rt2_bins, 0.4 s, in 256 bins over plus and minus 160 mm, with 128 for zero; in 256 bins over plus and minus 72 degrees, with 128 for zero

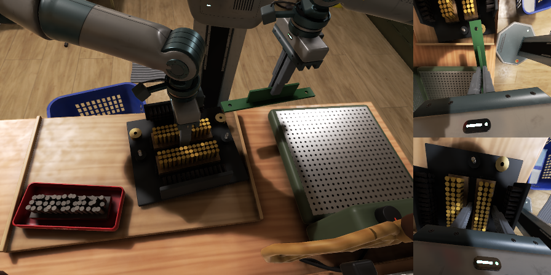R 544 -116 52, 0 0 -100, -95 -31 0, 58. L 454 113 162, 0 0 -100, -95 -31 0, 5. Base. Camera 886 -91 590, -53 7 -85, -3 99 10

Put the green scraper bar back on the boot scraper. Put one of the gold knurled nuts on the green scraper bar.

0 128 127 160 128 128 128 139 128 128 128 128 128 128 255 128 128 128
